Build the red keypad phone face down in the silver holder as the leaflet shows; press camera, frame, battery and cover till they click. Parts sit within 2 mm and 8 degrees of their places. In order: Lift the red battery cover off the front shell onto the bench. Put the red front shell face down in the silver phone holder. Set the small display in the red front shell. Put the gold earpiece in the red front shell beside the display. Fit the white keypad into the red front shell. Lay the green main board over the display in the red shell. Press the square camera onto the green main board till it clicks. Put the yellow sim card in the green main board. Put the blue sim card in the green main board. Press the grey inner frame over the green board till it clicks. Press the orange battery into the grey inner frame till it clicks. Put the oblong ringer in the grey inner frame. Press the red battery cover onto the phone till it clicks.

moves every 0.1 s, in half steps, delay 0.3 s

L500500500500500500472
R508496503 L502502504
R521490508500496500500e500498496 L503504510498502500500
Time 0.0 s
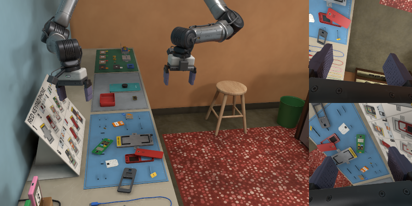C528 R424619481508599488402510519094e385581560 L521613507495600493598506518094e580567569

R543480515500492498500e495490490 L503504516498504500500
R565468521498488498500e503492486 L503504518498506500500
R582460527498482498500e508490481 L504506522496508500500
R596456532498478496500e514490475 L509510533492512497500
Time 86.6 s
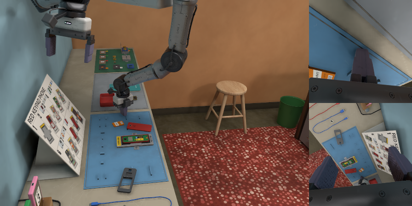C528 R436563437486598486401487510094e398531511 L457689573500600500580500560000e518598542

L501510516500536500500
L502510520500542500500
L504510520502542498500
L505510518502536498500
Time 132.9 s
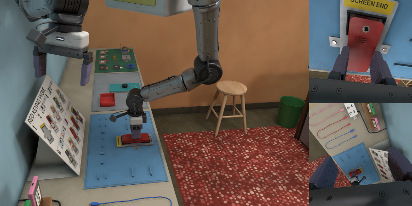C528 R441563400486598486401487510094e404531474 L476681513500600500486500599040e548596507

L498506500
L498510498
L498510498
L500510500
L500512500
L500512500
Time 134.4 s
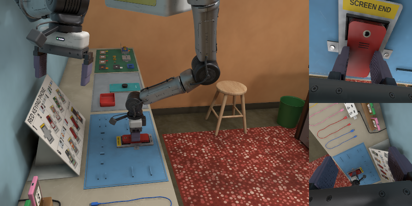C528 R442563400486598486401487510094e404531474 L476684513500600500486500599040e546596507

L502508500
L502504500
L502498500
L502492500
L500486500
L500480500
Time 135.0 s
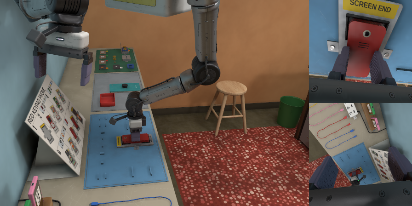C528 R441563400486598486401487510094e404531474 L476684513500600500486500599040e546597507

L500478500
hold
L500496500
hold
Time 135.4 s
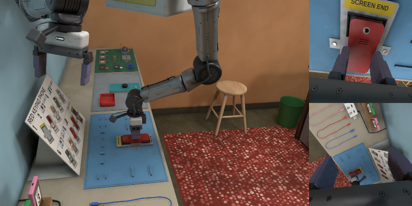C528 R441563400486598486401487510094e404531474 L476681513500600500486500599040e548596507

hold
L502486498500500502525
L504468496502500506500e529494490
L515444493509500519500
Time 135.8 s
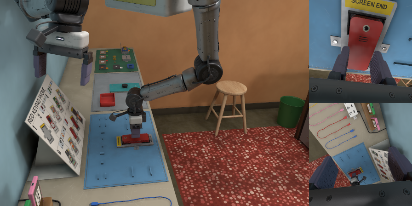C528 R441563400486598486401487510094e404531474 L476679513500600500487500599040e549596507

L525426488516500529500
L533416487519500536500
L531418484519500538500
L523438488514500529500
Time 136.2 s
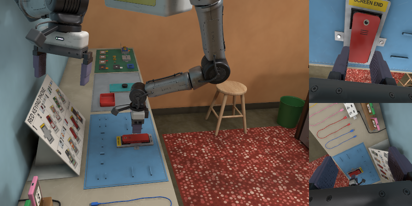C528 R441563400486598486401487510094e404531474 L478670512490599504487494599044e555594505

L515460493509500517500
L504480498
hold
hold
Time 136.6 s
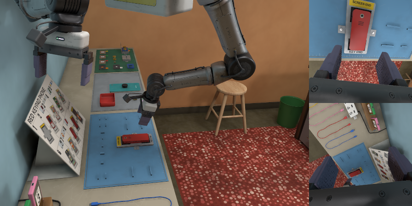C528 R441563400486598486401487510094e404531474 L484655509469594516490480598065e575587498

hold
hold
hold
hold
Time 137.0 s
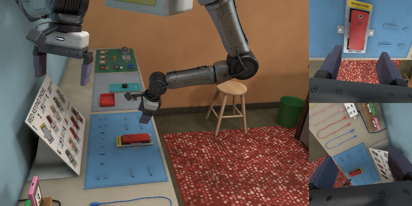C528 R441563400486598486401487510094e404531474 L484654509467593517490479597065e577586497

hold
hold
hold
hold
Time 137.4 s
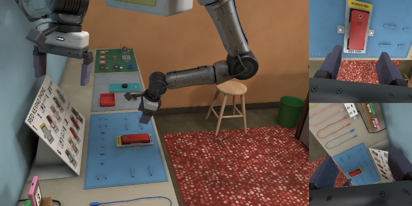C528 R441563400486598486401487510094e404531474 L484654509467593517490479597065e577586497

hold
hold
hold
hold
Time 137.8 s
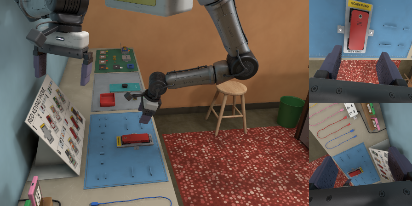C528 R441563400486598486401487510094e404531474 L484654509467593517490479597065e577586497

done
